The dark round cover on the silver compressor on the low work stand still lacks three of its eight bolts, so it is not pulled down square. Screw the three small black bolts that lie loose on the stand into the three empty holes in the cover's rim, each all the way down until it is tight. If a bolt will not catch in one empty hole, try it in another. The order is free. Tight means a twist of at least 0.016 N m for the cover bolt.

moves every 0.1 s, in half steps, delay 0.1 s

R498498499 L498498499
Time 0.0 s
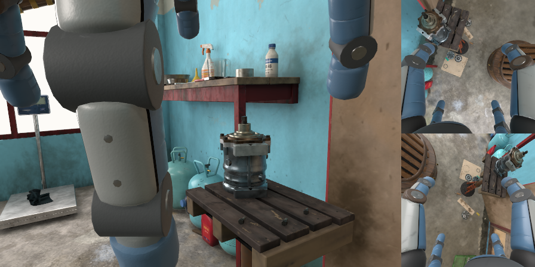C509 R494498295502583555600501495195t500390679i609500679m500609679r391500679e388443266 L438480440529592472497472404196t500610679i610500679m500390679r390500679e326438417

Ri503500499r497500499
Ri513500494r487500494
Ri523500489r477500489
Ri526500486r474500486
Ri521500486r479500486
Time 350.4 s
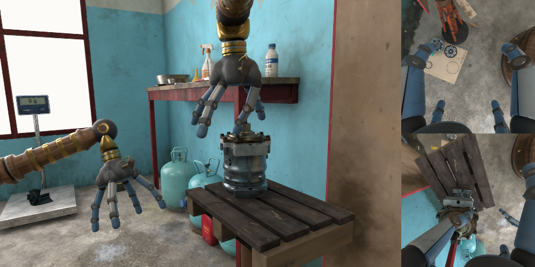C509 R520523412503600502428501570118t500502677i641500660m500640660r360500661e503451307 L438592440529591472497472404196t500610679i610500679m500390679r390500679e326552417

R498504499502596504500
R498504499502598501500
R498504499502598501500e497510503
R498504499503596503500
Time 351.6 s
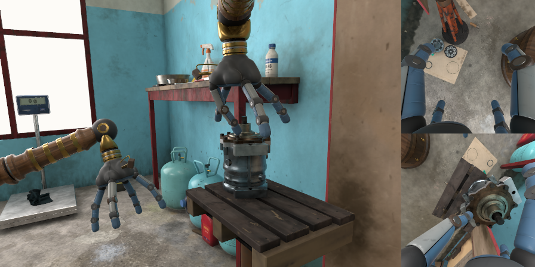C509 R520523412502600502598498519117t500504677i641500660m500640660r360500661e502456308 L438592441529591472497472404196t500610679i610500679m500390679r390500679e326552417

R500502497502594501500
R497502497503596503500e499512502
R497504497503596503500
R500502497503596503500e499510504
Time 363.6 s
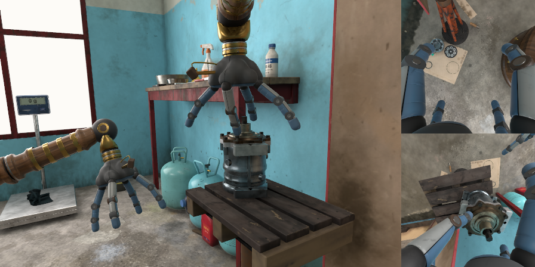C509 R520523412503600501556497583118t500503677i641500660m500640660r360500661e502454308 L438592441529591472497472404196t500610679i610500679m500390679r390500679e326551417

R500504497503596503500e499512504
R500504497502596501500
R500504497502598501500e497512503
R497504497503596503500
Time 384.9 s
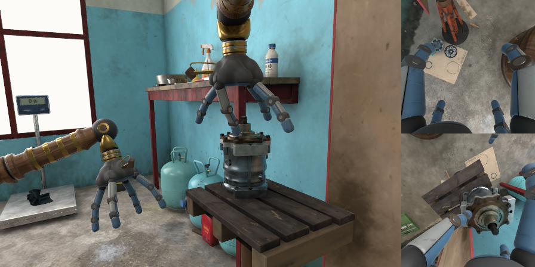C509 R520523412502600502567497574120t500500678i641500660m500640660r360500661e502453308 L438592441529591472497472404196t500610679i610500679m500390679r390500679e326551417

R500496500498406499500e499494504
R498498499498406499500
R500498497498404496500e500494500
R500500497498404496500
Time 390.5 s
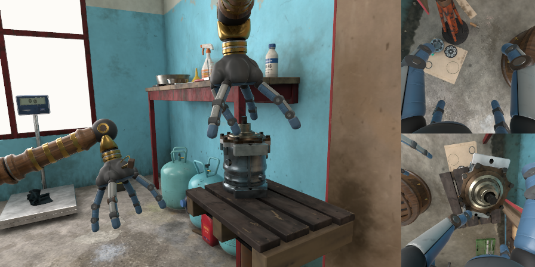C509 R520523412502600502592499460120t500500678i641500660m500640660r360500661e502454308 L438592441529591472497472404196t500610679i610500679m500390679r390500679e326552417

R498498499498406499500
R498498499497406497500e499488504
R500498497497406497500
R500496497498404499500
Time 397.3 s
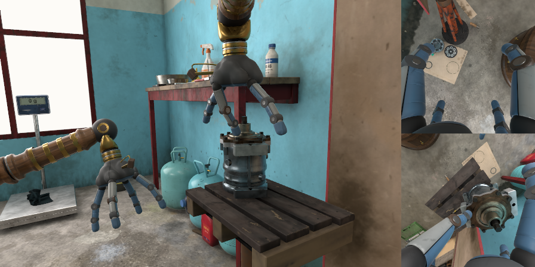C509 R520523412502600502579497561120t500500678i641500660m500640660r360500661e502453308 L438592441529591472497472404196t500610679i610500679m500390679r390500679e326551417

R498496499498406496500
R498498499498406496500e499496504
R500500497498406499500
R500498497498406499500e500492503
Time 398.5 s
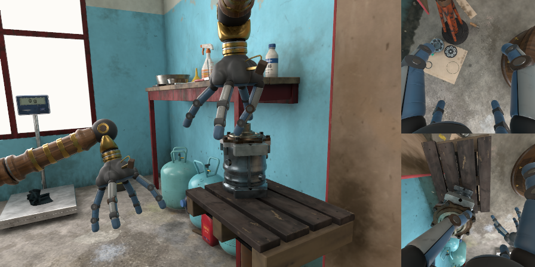C509 R520523412502600503405501531120t500500678i641500660m500640660r360500661e503449307 L438592441529592472497472404196t500610679i610500679m500390679r390500679e326553417

R498500499498410499500
R498498499500410497500e500496500
R498500499500410497500
R498498499498420499500
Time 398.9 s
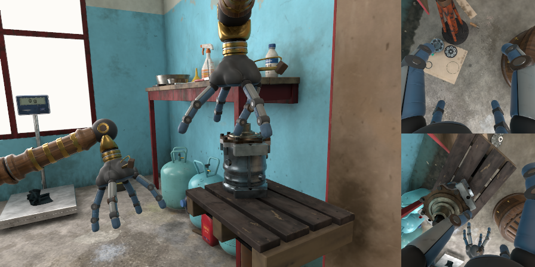C509 R520523412502600502407503462120t500500678i641500660m500640660r360500661e503449307 L438592441529592472497472404196t500610679i610500679m500390679r390500679e326552417

R500506497498456499500
R500512497500500500500e499502504
R498508499502546501500
R498506499502580501500
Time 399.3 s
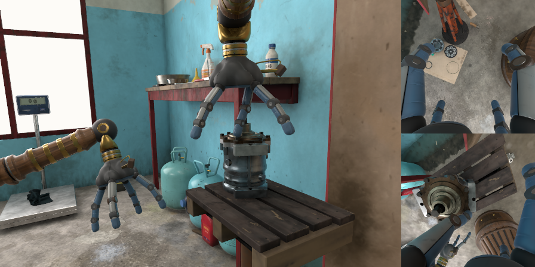C509 R520524412502600502426503433120t500501678i641500660m500640660r360500661e503449308 L438592441529591472497472404196t500610679i610500679m500390679r390500679e326552417

R497506497502592501500e498510499
R497506497503594503500
R497506497503594503500e499508502
R497506497502594504500
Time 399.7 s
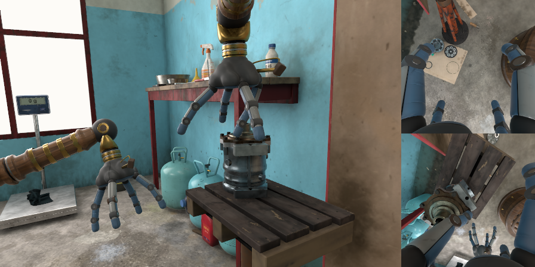C509 R520524412503600503400503491119t500502678i641500660m500640660r360500661e503450307 L438592441529591472497472404196t500610679i610500679m500390679r390500679e326552417

R498506499500594503500
R500506497500594503500e497508503
R497504497502592501500
R497504497502592501500
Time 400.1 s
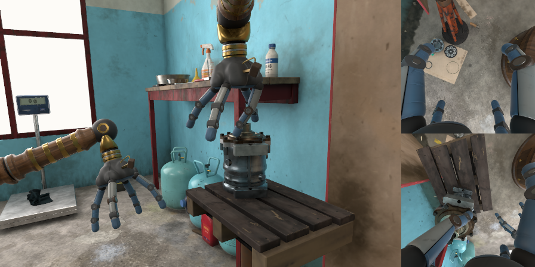C509 R520524412503600502419501558118t500503677i641500660m500640660r360500661e503451308 L438592441529591472497472404196t500610679i610500679m500390679r390500679e326552417

R497504497503594503500e499510504
R497504497503596503500
R498504499503598503500e498510506
R498504499502598504500
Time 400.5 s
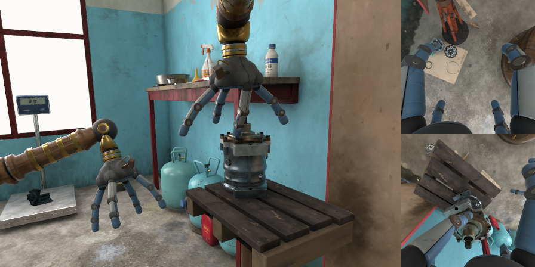C509 R520524412503600502476499597118t500503677i641500660m500640660r360500661e502452308 L438592440529591472497472404196t500610679i610500679m500390679r390500679e326552417

R498504499502596504500e498510506
R498504499502596501500
R498504499502598501500e498510506
R500504497502598501500
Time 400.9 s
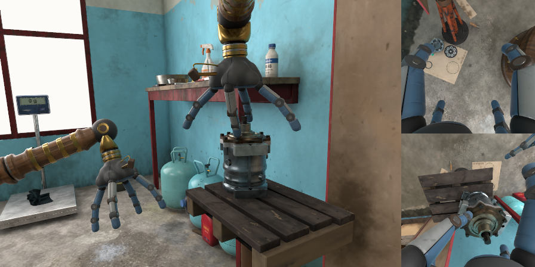C509 R520524412502600502547497588118t500502677i641500660m500640660r360500661e502453308 L438592441529592472497472404196t500610679i610500679m500390679r390500679e326551417

R500504497503596503500e499512502
R498504499503596503500
R498504499503598503500e499510502
R497504497502598501500
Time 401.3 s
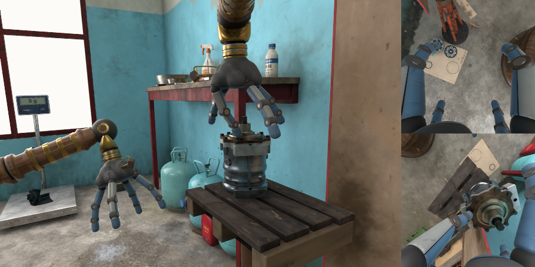C509 R520524412502600502591497542118t500503677i641500660m500640660r360500661e502455308 L438592441529591472497472404196t500610679i610500679m500390679r390500679e326551417

R498504496502596501500e497514503
R498504499503596503500
R500504497503594503500e500500503
R497504497503592503500e502492501
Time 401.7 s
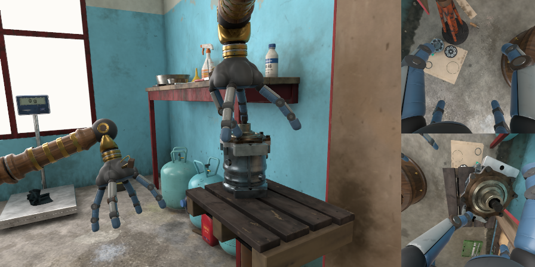C509 R520525412502600502592499462117t500504677i641500660m500640660r360500661e502457308 L438592441529591472497472404196t500610679i610500679m500390679r390500679e326551417

R497504497502580501500
R497504497502544501500
hold
R500504497500502500500
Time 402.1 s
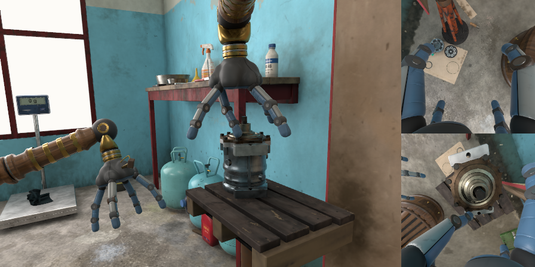C509 R520525412502600502560501420117t500504676i641500660m500640660r360500661e502457308 L438592441529591472497472404196t500610679i610500679m500390679r390500679e326551417

hold
R497502497
R497494497
R498490499500488500500
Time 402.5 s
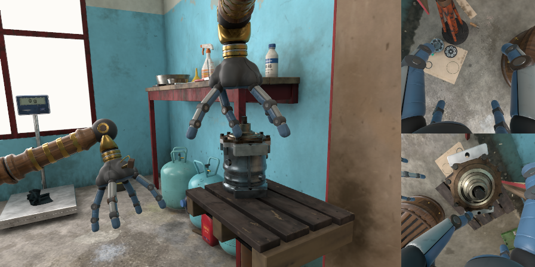C509 R520524412502600502559501420117t500503677i641500660m500640660r360500661e502457308 L438592441529591472497472404196t500610679i610500679m500390679r390500679e326551417

R498490499498452499500e499492507
R500494497498420499500e500488506
R500498497498406499500
R500500497498404499500e499496504
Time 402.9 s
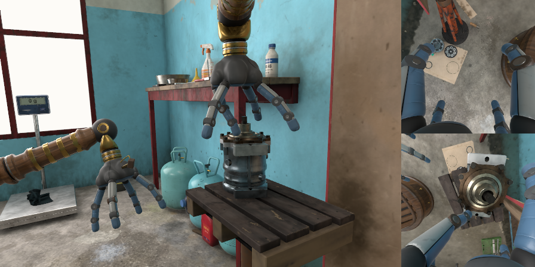C509 R520523412502600502587499451120t500500678i641500660m500640660r360500661e502455308 L438592441529591472497472404196t500610679i610500679m500390679r390500679e326552417

R498498499497404497500
R498498499497406497500e499488504
R498500499498406499500
R498496499498404499500
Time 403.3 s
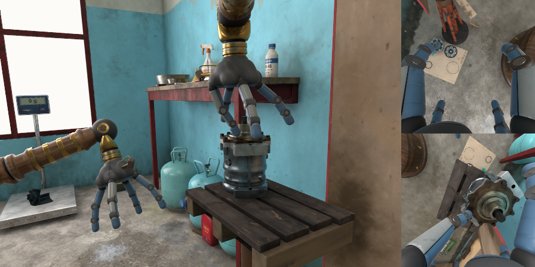C509 R520524412502600501597498523121t500500678i641500660m500640660r360500661e502453308 L438593441529592472497472404196t500610679i610500679m500390679r390500679e326551417

R498496499498404499500e499494502
R498498499500406497500
R500498497498406496500e500494500
R500500497497406497500
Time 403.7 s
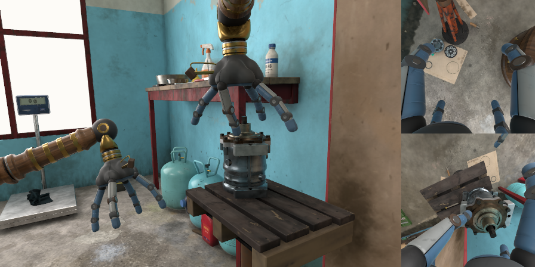C509 R520523412502600502564497577121t500500678i641500660m500640660r360500661e502452308 L438592441529591472497472404196t500610679i610500679m500390679r390500679e326551417

R498498499498406499500e499498507
R498498499498406499500
R500498497497406497500e499494502
R500500497497408497500
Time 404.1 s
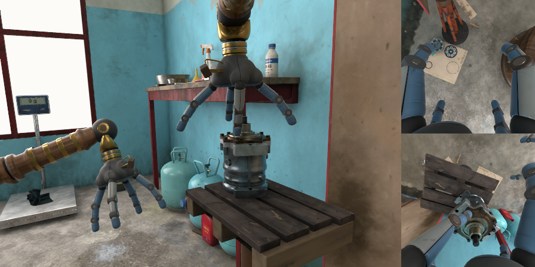C509 R520523412502600502487498599121t500500678i641500660m500640660r360500661e503451308 L438592441529591472497472404196t500610679i610500679m500390679r390500679e326551417

R498498499500408497500e500494503
R498498499498410499500
R500498497498410499500
R498500499498410499500e499502502
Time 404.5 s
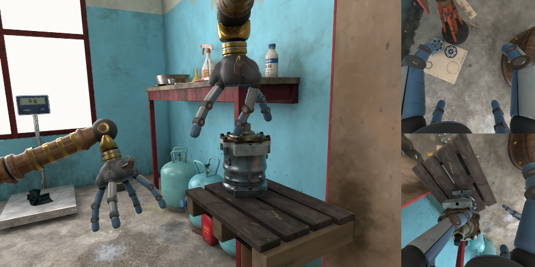C509 R520523412502600502432500574121t500500678i641500660m500640660r360500661e503449308 L438592441529591472497472404196t500610679i610500679m500390679r390500679e326551417

R500498497498408496500
R498496499498408496500e499498504
R498498499498410499500
R498498499498410499500e499498504
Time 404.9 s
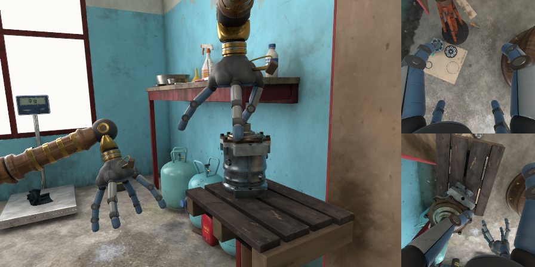C509 R520523412503600502400502503121t500500678i641500660m500640660r360500661e503449308 L438592441529591472497472404196t500610679i610500679m500390679r390500679e326551417

R498498499500410497500
R498498499500408497500e500496500
R500502497498424499500
R501506498498460499500
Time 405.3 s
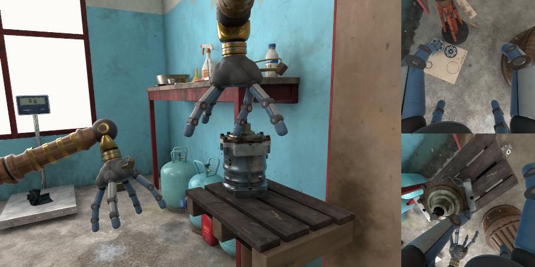C509 R520524412502600502421503439121t500500678i641500660m500640660r360500661e503448307 L438592440529592472497472404196t500610679i610500679m500390679r390500679e326552417

R500508497500504500500
R498506499502550501500e498506499
R497506497502582501500
R497506497502594501500
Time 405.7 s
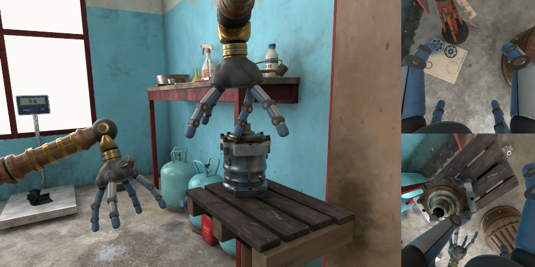C509 R520524412502600503413503451120t500501678i641500660m500640660r360500661e503448307 L438592440529591472497472404196t500610679i610500679m500390679r390500679e326552417

R498506496503594503500e500508503
R500506497503594503500 Le503496500
R498504499502594504500
R497504497502594504500
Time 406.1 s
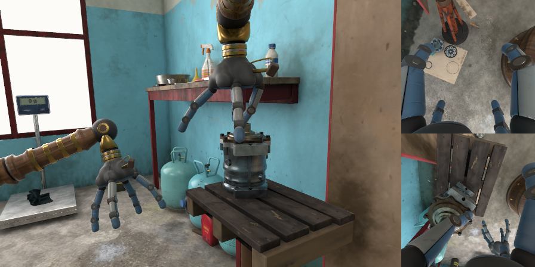C509 R520524412503600503402502519119t500502678i641500660m500640660r360500661e503449307 L438592441529591472497472404196t500610679i610500679m500390679r390500679e326552417

R497504497502592501500
R497504497502592501500e499506504
R497504497503594503500
R500504497502596504500
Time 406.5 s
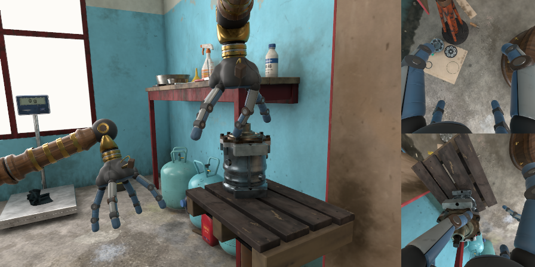C509 R520524412503600502438500578118t500503677i641500660m500640660r360500661e503450308 L438592440529592472497472404196t500610679i610500679m500390679r390500679e326552417

R500504497502596504500e498510506
R498504499502596501500
R498504499502596501500e498508506
R498504499503598503500
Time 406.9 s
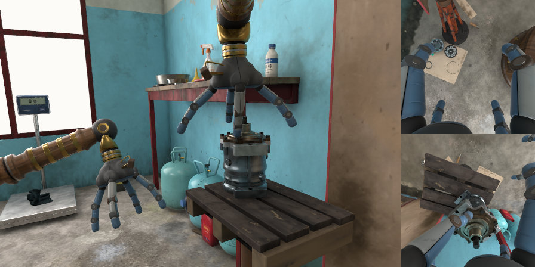C509 R520525412503600502505498600118t500503677i641500660m500640660r360500661e502451308 L438592441529591472497472404196t500610679i610500679m500390679r390500679e326552417

R498504499503598503500e499508504
R498504499502596501500
R498504499502596501500
R500504497503596503500e499510502
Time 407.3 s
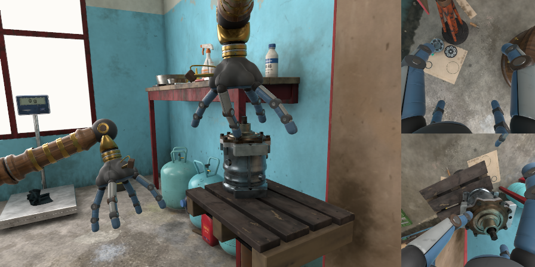C509 R520525412503600501571497570118t500503677i641500660m500640660r360500661e502453308 L438592441529591472497472404196t500610679i610500679m500390679r390500679e326552417

R500504497503596503500
R500504497502598501500
R498504499502598501500e497510503
R498504499503596503500
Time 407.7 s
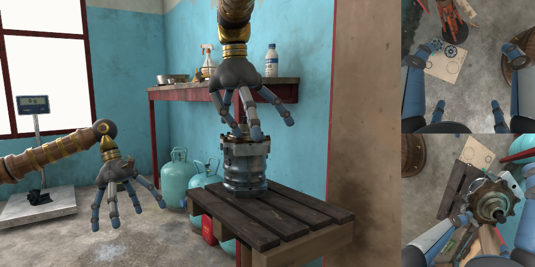C509 R520525412502600501600498504117t500503677i641500660m500640660r360500661e502455308 L438592441529591472497472404196t500610679i610500679m500390679r390500679e326552417

R497502497503596503500
R497502497503596503500e499512502
R498502499503596503500
R500502497502576501500e496522505
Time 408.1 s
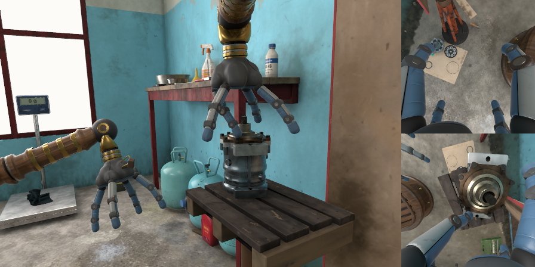C509 R520525412502600502583500444117t500503677i641500660m500640660r360500661e502456308 L438592440529592472497472404196t500610679i610500679m500390679r390500679e326552417

R498502496500536500500
R497504497500510500500
hold
hold
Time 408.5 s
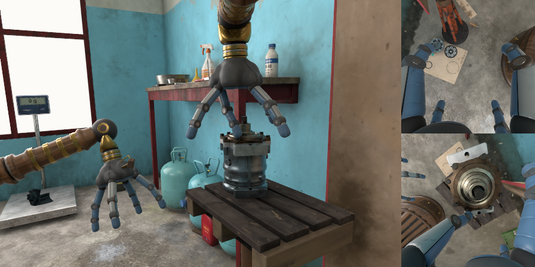C509 R520525412502600502559500419117t500503677i641500660m500640660r360500661e502459308 L438592441529591472497472404196t500610679i610500679m500390679r390500679e326552417

R498496499
R498490499500492500500
R498490499500458500500e502480504
R498492499498424499500e502476501
